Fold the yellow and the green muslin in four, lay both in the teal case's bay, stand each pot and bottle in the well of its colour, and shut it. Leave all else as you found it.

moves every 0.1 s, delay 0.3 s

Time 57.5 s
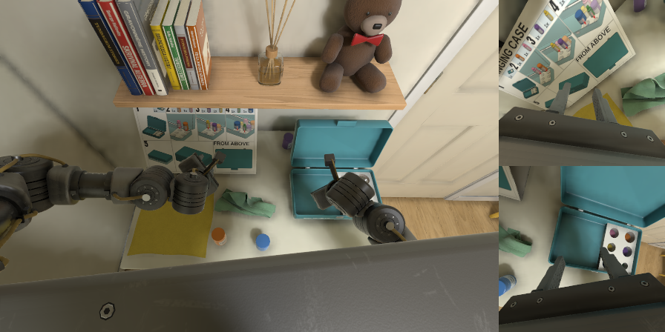C560 R564666320505590544586474543066e609636239 L471658339496567574552564444042e400601292 E494560

R469516473493490502500 L454523487485512504500e464481484
R465515476491493500500 L449511483484510506500e465476485
R463515478489495498500 L448506481483509507500e470473488
R462515482489497498500 L449504481483509508500e475472490
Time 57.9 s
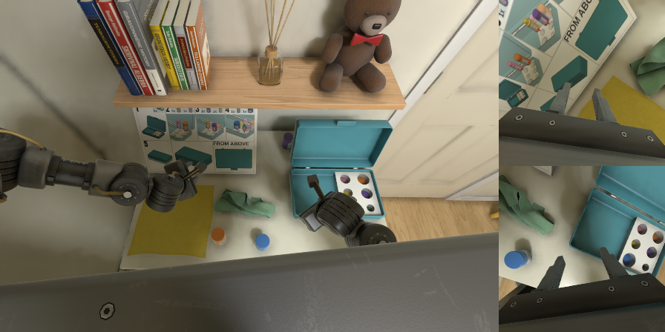C560 R551674306494593536577481561066e604637229 L455673338508577563532558425042e388585295 E494560

R463515484488498498500 L451504480483508508500e478475490
R464514484488498498500 L452505476484508509500e482480490
R464513484489498498500 L454505471485509510500e484489487
R467511485490498498500 L457505469486509510500
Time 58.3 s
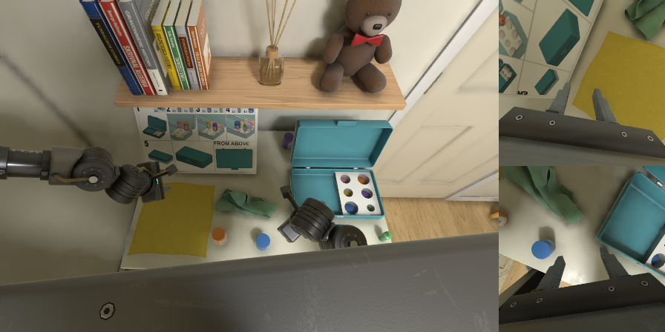C560 R537680299495597523573488567066e596640232 L436676331507589545518543412042e380576292 E494560

R471510486490498498500 L461505470487508510500
R478508490492498499500 L471504478490506508500
R484507493495499499500 L481502485493504505500
R492504496e488500500 L491501492497502503500
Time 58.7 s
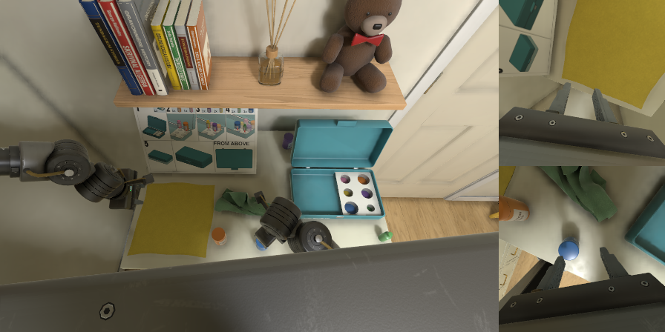C560 R523685292499600507571496570066e581642235 L418677319499597524502524403042e372570286 E494560

R498501498499500500500e493500498 L498500497499501501500
hold
R500499500
R500501500
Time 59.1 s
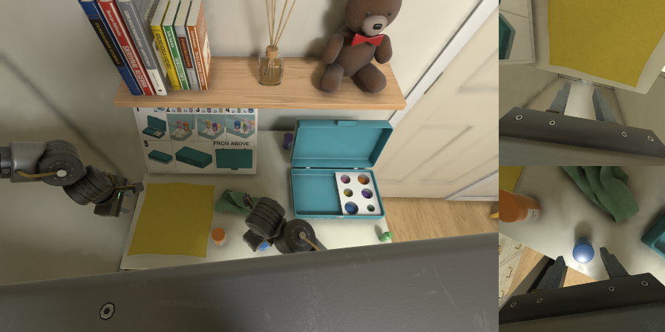C560 R517687289500600501570499571066e573643236 L410678312494598516496516401042e370568284 E494560

R502509499
R504518497 L500500500
R503521497
R502519499
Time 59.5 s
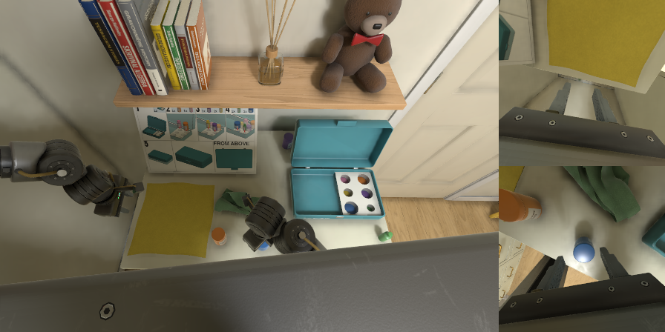C560 R517688289500600500570500571066e572643235 L411678313494599516495516401042e370568284 E494560

R501512500
R500504500
hold
hold
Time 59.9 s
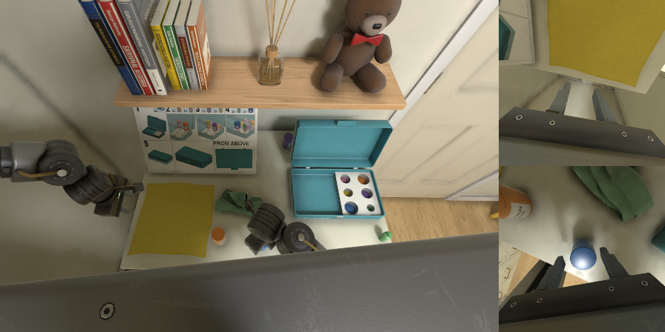C560 R518696288500600500570500571066e575643236 L410678313494599516496516401042e370568284 E494560

R500500500500500500473
hold
hold
hold
hold
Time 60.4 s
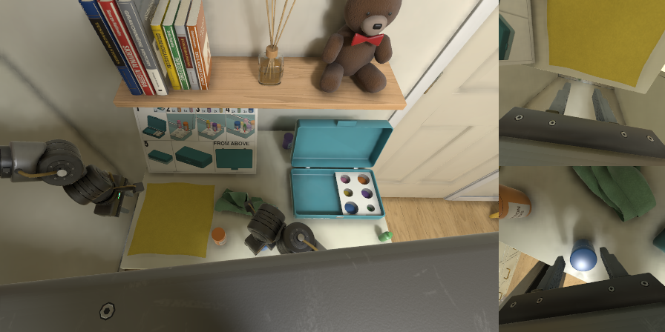C560 R518696288500600500570500571053e576643236 L411678313494599516496516401042e370568284 E494560

hold
R501488500500500500494
R503477497500501500500
R511475487500506500500
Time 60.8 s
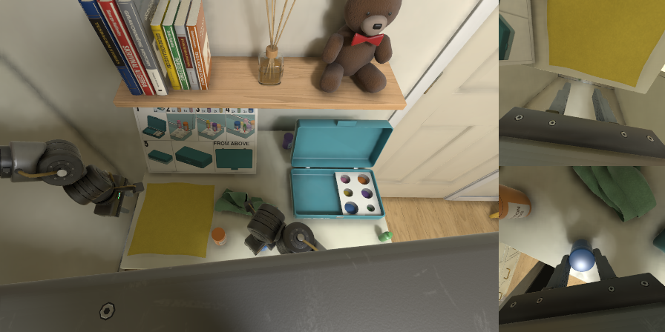C560 R518696288500600500570500571043e576643236 L411678313494599516496516401042e370568284 E494560

R522480476500511500500
R531488469500515500500
R536496466500517500500
R537500468500517500500
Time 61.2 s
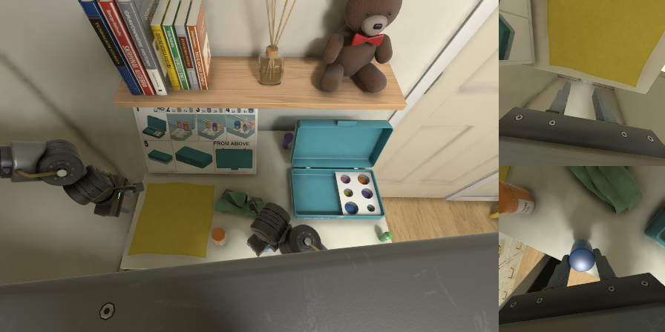C560 R523687283500600500576500565043e579642230 L411678313494599516496516401042e371568284 E494560

R535502475500517500500
R533504488499518499500
R532506502499518499500
R530508517500518500500
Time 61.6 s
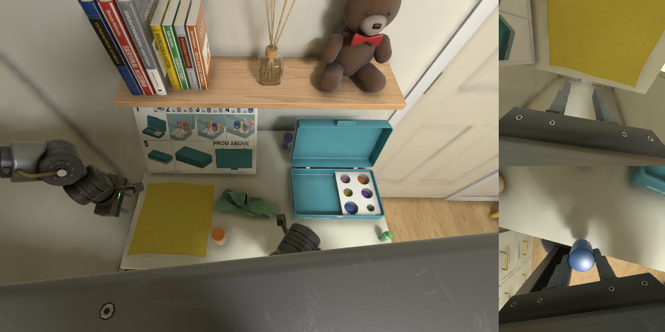C560 R538686271499600501589500545043e594637217 L410678313494599516496516401042e370568284 E494560

R529510527501518500500
R528510530501517499500
R526509529500515499500
R519507524500511500500
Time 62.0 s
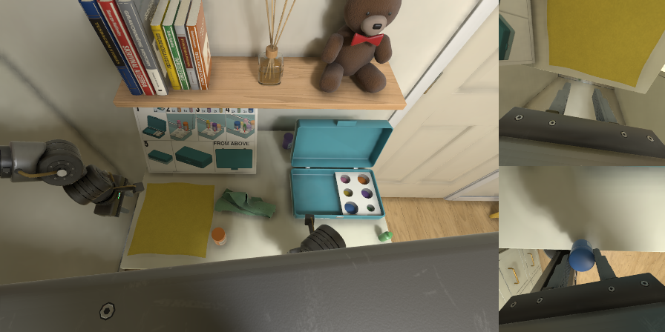C560 R551690276499600500598501519043e593635211 L410678313494599516496516401042e370568284 E494560

R512505516500508500500
R506502508
hold
R500500501
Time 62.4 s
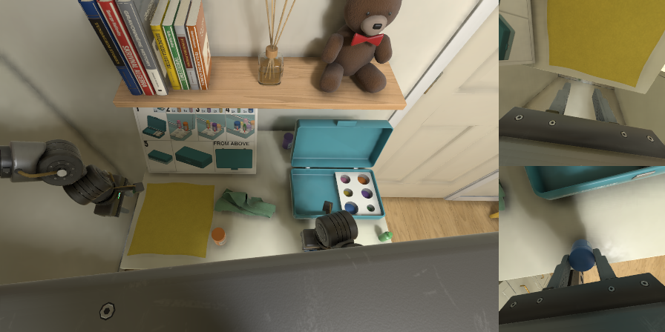C560 R559693286500600500600500502043e585637212 L411678313494599516496516401042e370568284 E494560

hold
hold
hold
R500501500
R500503500
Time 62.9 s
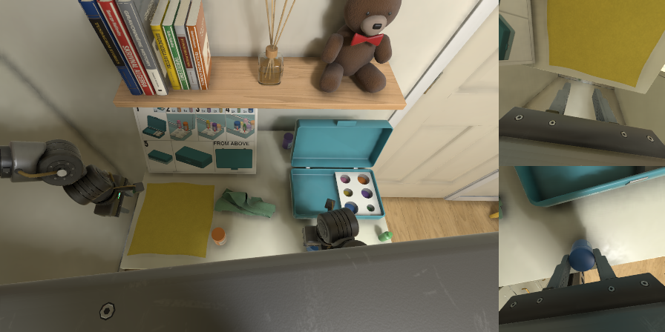C560 R560693287500600500600500501043e585637213 L410678313494599516496516401042e370568284 E494560

R500505500
R500506500
R500506500
R500505500
R500504500
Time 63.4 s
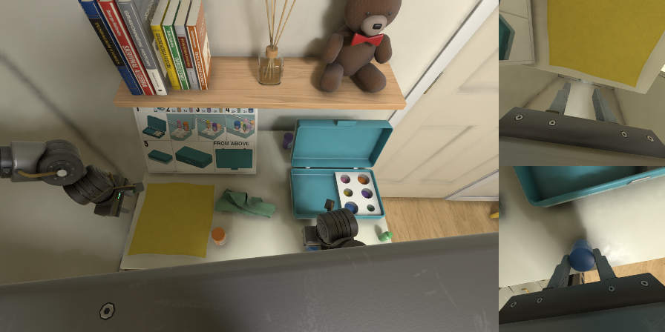C560 R560694287500600500600500501043e584638213 L410678313494599516496516401042e370568284 E494560

R500500500
hold
hold
hold
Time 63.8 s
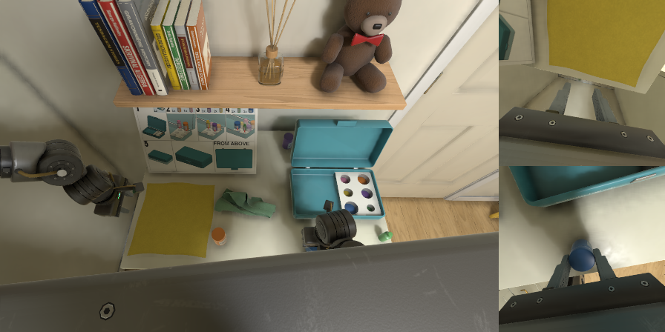C560 R560696287500600500600500501043e584638213 L411678313494599516496516401042e370568284 E494560

hold
hold
R500500500500500500523
hold
hold
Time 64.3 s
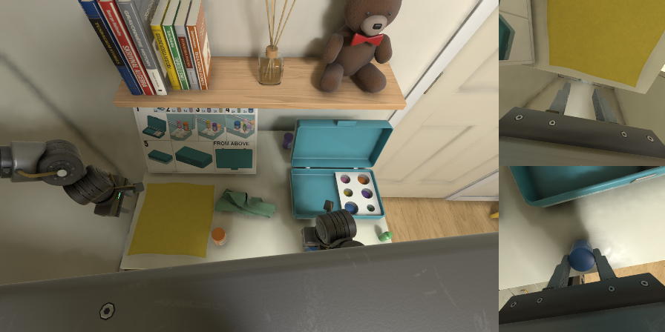C560 R560696287500600500600500501043e584638213 L411678313494599516496516401042e370568284 E494560

hold
hold
hold
R499487500
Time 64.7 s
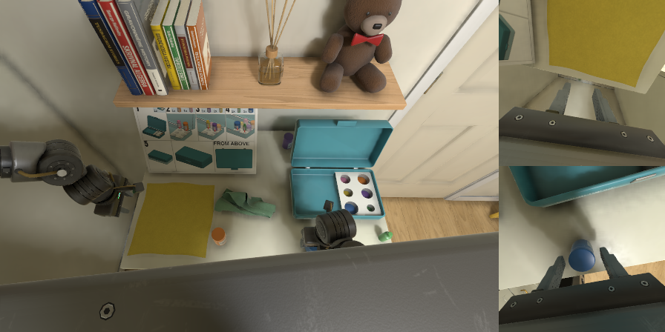C560 R560696287500600500600500501066e584638213 L410678313494599516496516401042e370568284 E494560

R495475500501499500500
R478475501504495502500
R459483502506492503500
R446489503508490504500
R444493503509489504500
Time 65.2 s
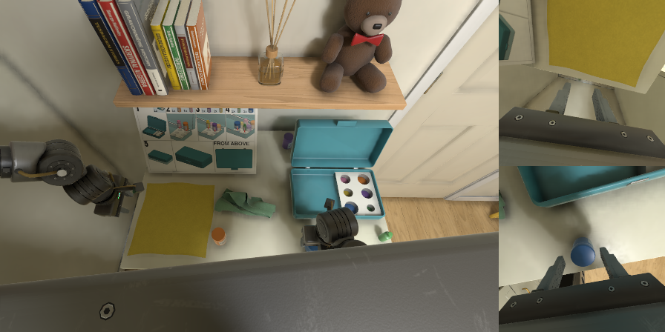C560 R559691287500600500600500501066e586637214 L411678313494599516496516401042e370568284 E494560

R441494503509488504500
R442494503509488504500
R441494502509488504500
R441494502509489503500
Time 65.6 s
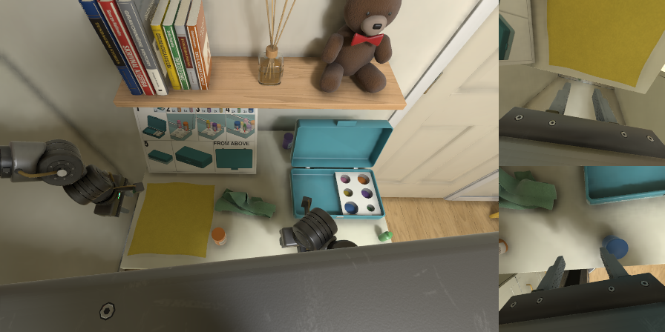C560 R536685287494599513598504517066e595640229 L411678313494599516496516401042e371568284 E494560

R441494502509489503500
R441494502509489503500
R445494502509489502500
R449494502509490501500
